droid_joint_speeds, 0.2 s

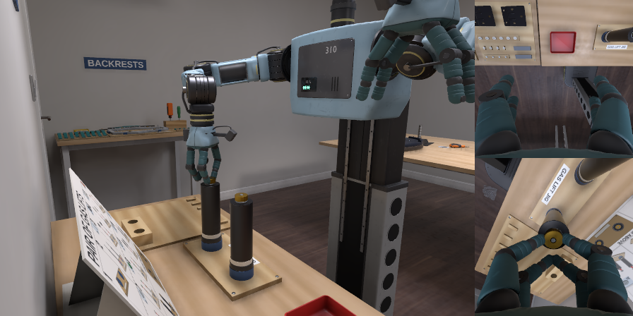R joints 81 35 -94 106 81 -83 35, 430 -88 196, 0 1 -100, 80 60 0, 19, tips 18 -18 129, 19 17 131, -19 3 129, -19 -6 129. L joints -38 86 67 126 106 -115 127, 321 372 412, 0 0 -100, 0 -100 0, 112, tips 19 66 131, 19 -66 131, -19 -66 131, -19 66 131. Torso joints 775. Base. Camera 758 632 416, -50 -84 -21, -86 51 0

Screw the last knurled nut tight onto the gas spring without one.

[-0.06, 0.07, 0.05, 0.18, -0.06, -0.05, 2.34, 0.96, 0.000, 0.000, 0.000, 0.000, 0.000, 0.000, 0.000, 0.000, 0.000, 0.000, 0.000, 0.000, 0.00, -0.01, 0.00, 0.00, 0.00, 0.00, 0.00, 0.00, 0.000, 0.000, 0.000, 0.000, 0.000, 0.000, 0.000, 0.000, 0.000, 0.000, 0.000, 0.000, 0.001, 0.000, 0.000, 0.00]
